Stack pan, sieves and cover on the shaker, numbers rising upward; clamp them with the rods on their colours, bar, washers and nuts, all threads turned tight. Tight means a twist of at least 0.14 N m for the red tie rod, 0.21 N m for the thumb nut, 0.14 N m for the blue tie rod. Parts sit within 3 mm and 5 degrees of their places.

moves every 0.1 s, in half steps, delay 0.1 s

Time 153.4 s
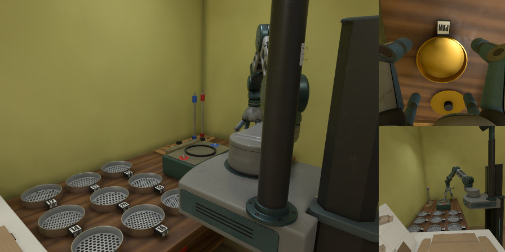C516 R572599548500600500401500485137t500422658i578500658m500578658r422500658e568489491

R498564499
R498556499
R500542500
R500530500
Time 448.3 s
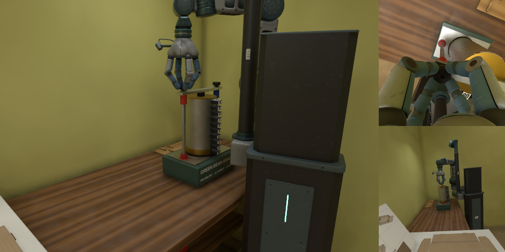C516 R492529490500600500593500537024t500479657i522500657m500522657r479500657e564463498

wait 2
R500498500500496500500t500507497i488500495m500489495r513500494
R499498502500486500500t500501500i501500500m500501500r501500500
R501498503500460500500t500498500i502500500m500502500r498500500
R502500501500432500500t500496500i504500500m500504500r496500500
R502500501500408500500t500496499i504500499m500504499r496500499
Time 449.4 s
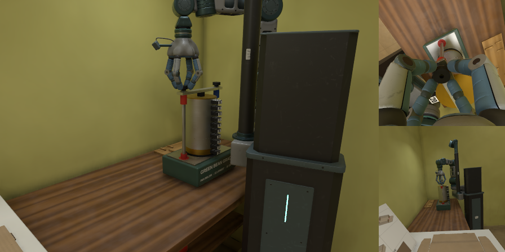C516 R492528490500600500530500595035t500474657i527500657m500527657r473500657e564463501

R500500500500390500500t500498500m500501500
R500500500500390500500
R500498500500388500500t500499501i501500500m500501501
R501498498500388500500
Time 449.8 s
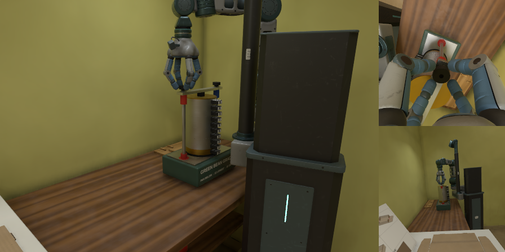C516 R492529490500600500450500587037t500472657i528500657m500528657r472500657e563463503

R500500500500390500500
R500500500500390500500
R500500500500388500500
R502500501500388500500
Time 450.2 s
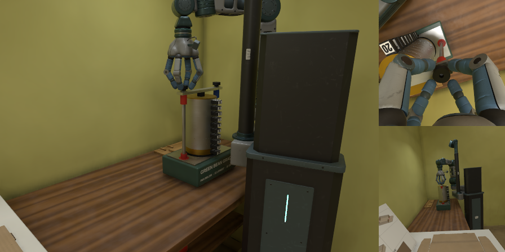C516 R492528490500600500402500522039t500471658i528500657m500529658r472500657e563463505

R500500500500390500500
R500500500500390500500
R500500500500388500500
R501500498500388500500
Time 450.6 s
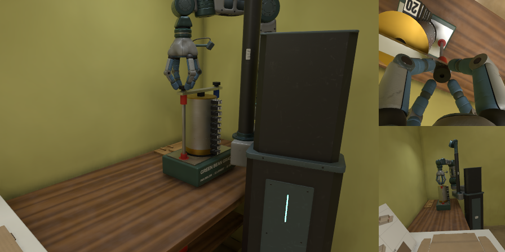C516 R492528490500600500418500442039t500471658i528500657m500529658r472500657e563463506

R501500498500390500500
R500500500502390501500
R500500500502390501500
R500500500500390500500
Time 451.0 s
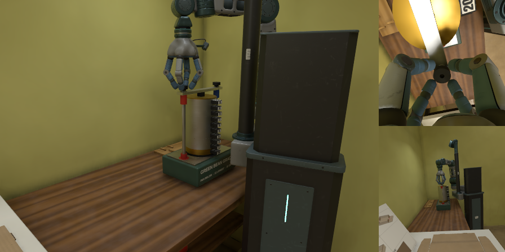C516 R492528490500600500488500401039t500471658i528500657m500529658r472500657e562464507

R500500500500388500500
R500498500500388500500
R500498500500390500500
R501500498500390500500
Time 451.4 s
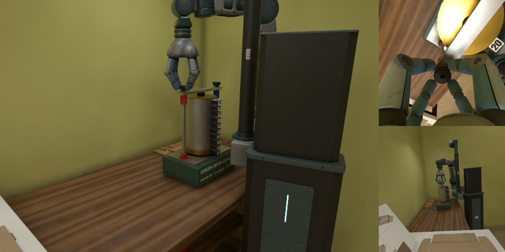C516 R492528490500600500565500424039t500471658i528500657m500529658r472500657e562464507

R502500501500396500500
R502500501500434500500
hold
hold
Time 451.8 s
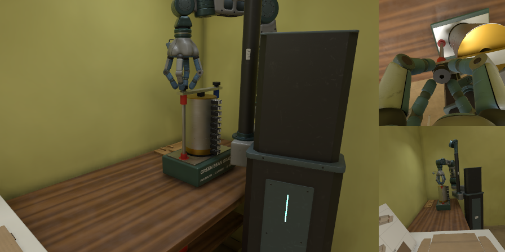C516 R492528490500600500599500483039t500471658i528500657m500529658r472500657e562464507

R500498500499500502500
hold
R500500500
Rt500506500i496500500m500495500r505500500
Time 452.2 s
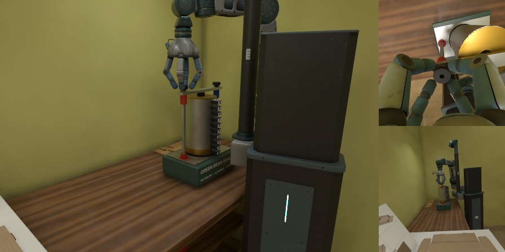C516 R492528490500600500599500484039t500471658i528500657m500529658r472500657e562464508

R500500500500504500500
R500500500500512500500t500506500i496500500m500495500r505500500
R500500500500524500500t500506500i496500500m500495500r505500500
R500500500500538500500t500506500i496500501m500497500r501500500
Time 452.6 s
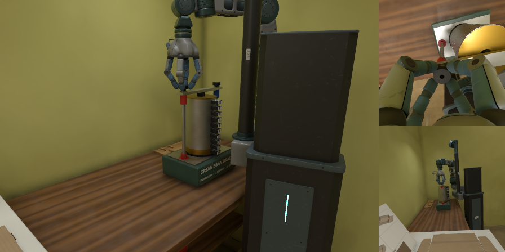C516 R492528490500600500598500480029t500477658i525500657m500524658r476500658e562464507

R500500500500570500500t500500499i496500500m500499499
R501500498500598500500t500505497i496500498m500493497r506500497
R501500498500610500500t500511495i488500494m500484493r516500493
R500500500500614500500t500517492i479500488m500476488r523500488
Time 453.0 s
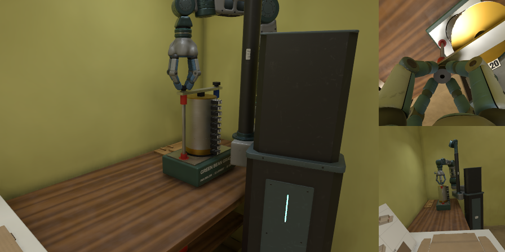C516 R492528490500600500577500436027t500478658i523500658m500524658r477500658e563464507

R500500500500616500500t500518491i477500487m500474486r524500487
R501500498500614500500
R501498498498614499500
R500498500498614499500
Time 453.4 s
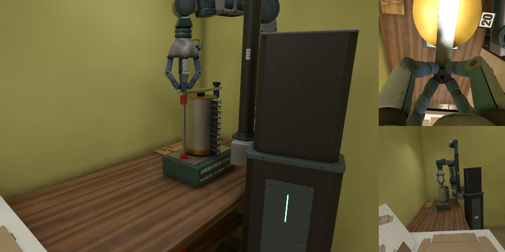C516 R492529490500600500503500400024t500480657i522500657m500522658r479500657e563464507

R498498499500614500500
R498498499500614500500
R498498499500614500500
R498498499500614500500
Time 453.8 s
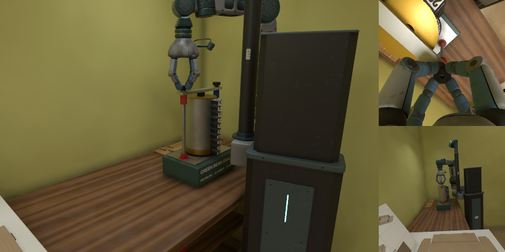C516 R492529490500600500427500432024t500480657i522500657m500522658r479500657e563464506

R498498499500616500500
R498498499500616500500
R497498501499614502500
R497498501499614502500
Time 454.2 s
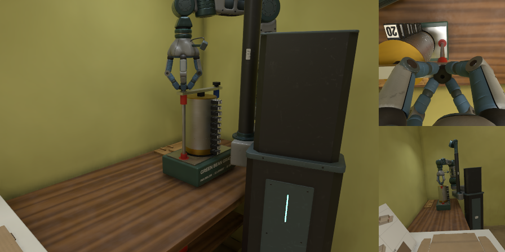C516 R492529490500600500401500511024t500480657i522500657m500522658r479500657e563463505

R497498501500614500500
R497498501500614500500
R499498502499616502500
R499498502499616502500e504500486
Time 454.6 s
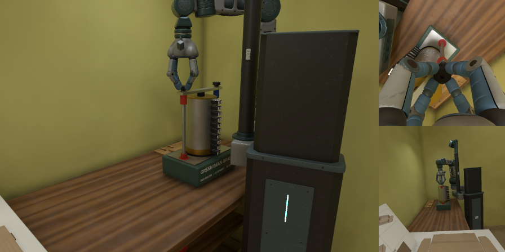C516 R492529490501600500443500582024t500480657i521500657m500522658r479500657e563463504

R499498502500614500500
R499498502500614500500
R499498502500614500500
R499498502500616500500
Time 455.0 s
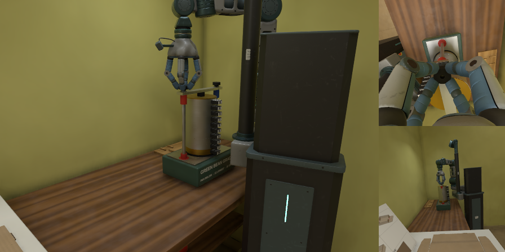C516 R492529490500600500524500597024t500480657i521500657m500522658r479500657e563463502

R501498503500616500500
R502498501502606501500
R502498501502566501500
R502498501500524500500
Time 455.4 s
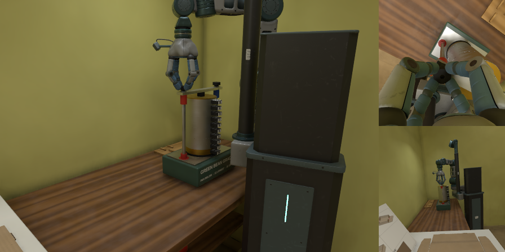C516 R492529490500600500588500547024t500480657i521500657m500522658r479500657e564463499

hold
hold
R502498501500496500500t500512494i483500491m500481490r518500491
R502498501500486500500t500504498i494500497m500493497r506500497
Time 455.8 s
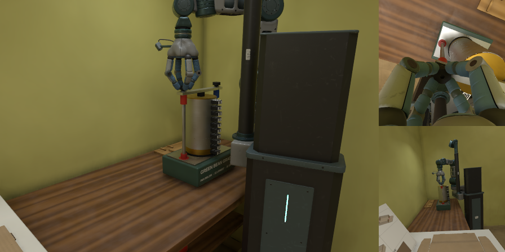C516 R492529490500600500593500537024t500480657i521500657m500522658r479500657e564463498

R502498501500460500500t500499500i501500500m500501500r499500500
R502498501500432500500t500497500i503500500m500503500r497500500
R500500500500408500500t500495500i505500500m500505500r495500500
R500500500500392500500t500493500i507500500m500506500r494500500
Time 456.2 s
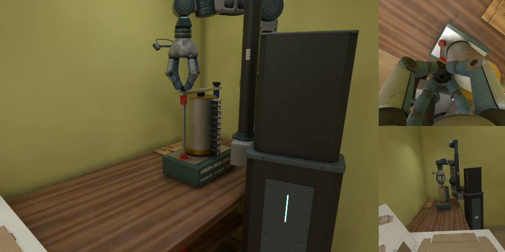C516 R492529490500600500579500562028t500477658i524500657m500524658r476500657e564463500

R500500500500388500500i504500501m500504500r495500500
R500500500500386500500t500498500m500501500r498500500
R500500500500386500500
R502500501500386500500
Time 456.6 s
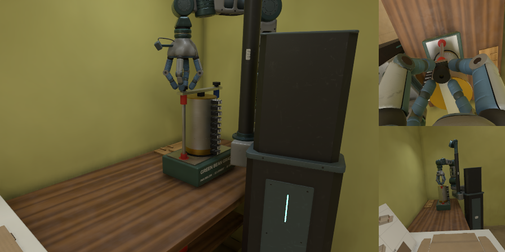C516 R492529490500600500509500600040t500471658i529500658m500529658r471500657e563463502

R500500500500386500500
R500500500500386500500
R500500500500388500500
R501498498500388500500
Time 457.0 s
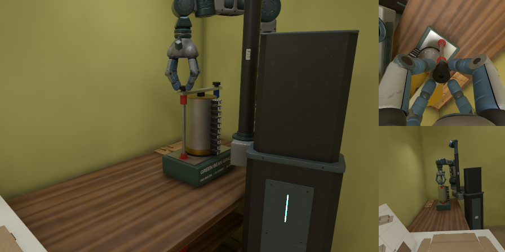C516 R492529490500600500431500572038t500472658i529500658m500529658r471500657e563463504

R501498498500386500500
R500500500500386500500
R500500500500386500500
R500500500500386500500
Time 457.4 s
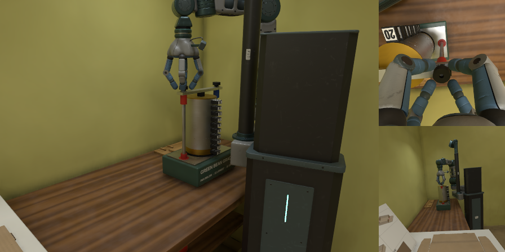C516 R492529490500600500400500496038t500472658i529500658m500529658r471500657e563463505

R500500500500388500500
R500500500500388500500
R500500500500386500500
R502500501500386500500
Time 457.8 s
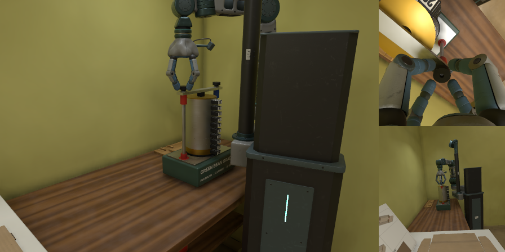C516 R492529490500600500437500422038t500472658i529500658m500529658r471500657e562464506

R502500501500388500500
R501500498500388500500
R501500498500386500500
R500500500500386500500
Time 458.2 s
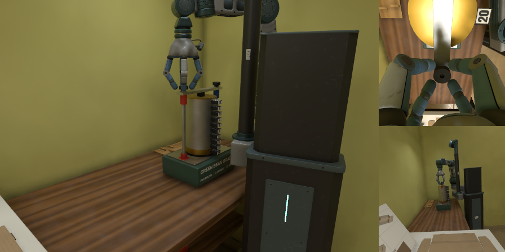C516 R492529490500600500516500401038t500472658i529500658m500529658r471500657e562464507

R500498500500388500500
R500500500500388500500
R500500500499386502500
R500500500499394502500
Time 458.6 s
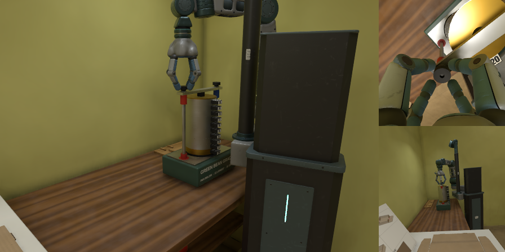C516 R492529490501600500585499447038t500472658i529500658m500529658r471500657e562464507

R500498500502434501500
R500500500502476501500
hold
R502500501
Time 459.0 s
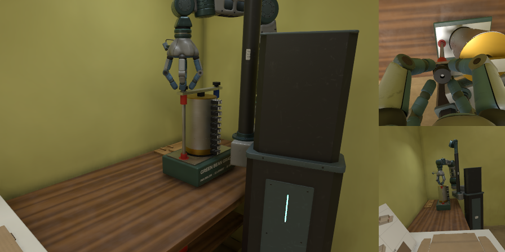C516 R492529490500600500600500496038t500472658i529500658m500529658r471500657e562464507

Rt500505500i494500500m500494500r505500500
R500500500500506500500
R500500500500512500500t500506500i494500500m500494500r505500500
R500500500500522500500t500506500i494500500m500494500r505500500
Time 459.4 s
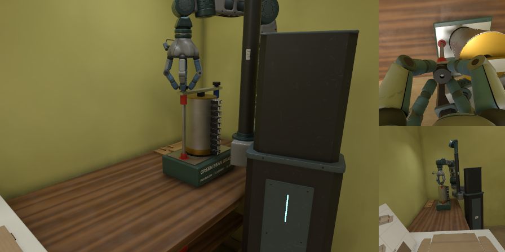C516 R492529490500600500600500494031t500475658i525500658m500525658r474500657e562464507

R500500500500538500500t500506500i494500500m500499500r505500500
R500500500500570500500t500502499i497500498m500497498r502500499
R501500498500598500500t500507496i489500494m500487494r510500495
R501500498500612500500t500513493i480500489m500478489r519500490
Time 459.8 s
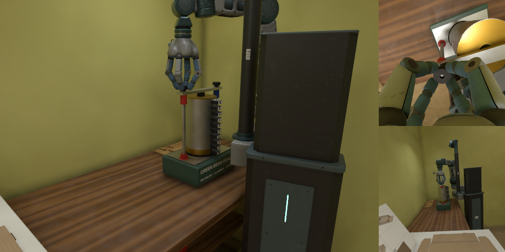C516 R492529490500600500593500463027t500478659i522500659m500524659r477500658e562464507

R500500500500614500500t500517491i475500486m500474486r524500487
R500498500500614500500
R501498498500614500500t500515492r522500488
R499498497500614500500
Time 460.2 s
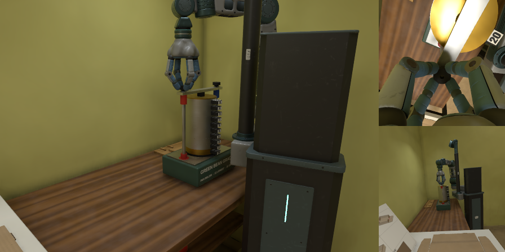C516 R492529490500600500535500406024t500479657i521500657m500522658r478500657e562464507

R498498499500614500500
R498498499500614500500
R498498499499616502500
R498498499499616502500
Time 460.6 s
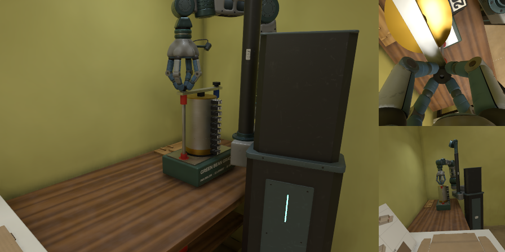C516 R492529490501600500452500412024t500479657i521500657m500522657r478500657e562464507

R498498499500614500500
R498498499500614500500
R498498499500614500500
R498498499500614500500e500496488
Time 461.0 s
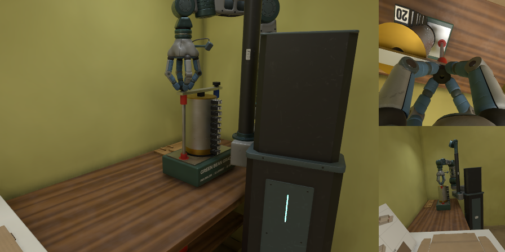C516 R492529490500600500402500479024t500479657i521500657m500522657r478500657e563464506

R499498502500614500500
R500498500500616500500
R500498500500616500500
R499498502500614500500
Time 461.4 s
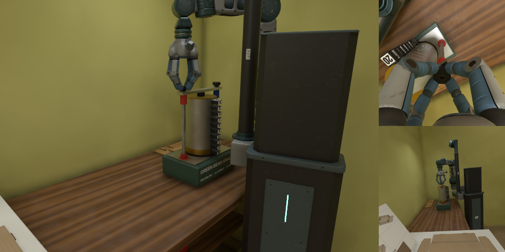C516 R492529490500600500420500560024t500479657i521500657m500522657r478500657e563463504

R499498502500614500500
R500498500500614500500
R500498500500616500500
R500498500500616500500
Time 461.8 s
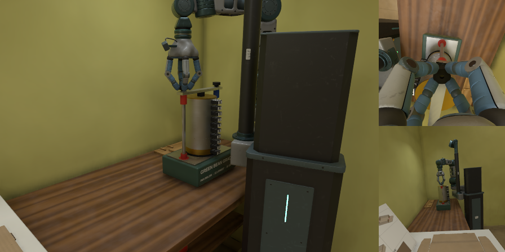C516 R492529490500600500492500600024t500479657i521500657m500522657r478500657e563463503

R502498501500616500500
R502498501500616500500
R502498501500608500500
R500498500500570500500
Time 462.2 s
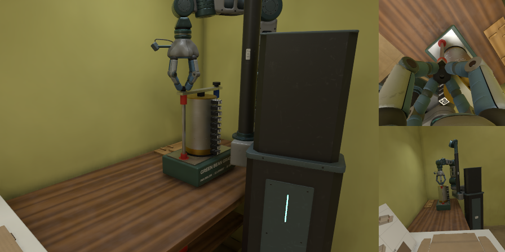C516 R492529490500600500569500572024t500479657i521500657m500522657r478500657e564463500

hold
hold
hold
Rt500508496i487500494m500487494r512500494
